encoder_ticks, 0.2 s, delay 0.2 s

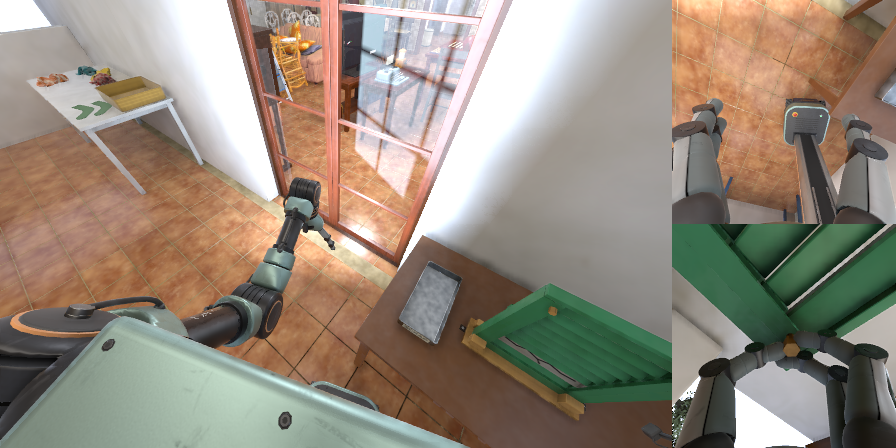R joints -41 60 72 -107 -48 129, 384 -712 388, 93 -37 0, 30 75 60, 0, tips 0 -6 130, 12 17 131, -12 -2 129. L joints 25 0 83 0 -109 90, 546 236 332, 0 0 -100, 0 -100 0, 126, tips 0 75 145, 12 -74 147, -12 -74 147. Torso joints 937. Base. Head 17 50. Camera 129 19 980, 61 19 -77, 29 -96 0
1581,2726,2866,835,1502,3511,0,0,-6,130,12,17,131,-12,-2,129,2336,2049,2997,2048,812,3072,126,0,75,145,12,-74,147,-12,-74,147,937,0,0,2048,2242,2616

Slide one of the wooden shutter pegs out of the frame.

1539,2740,2889,866,1472,3320,0,0,6,121,12,4,124,-12,-9,124,2334,2050,2999,2050,811,3072,126,0,75,145,12,-74,147,-12,-74,147,937,0,0,2048,2241,2616
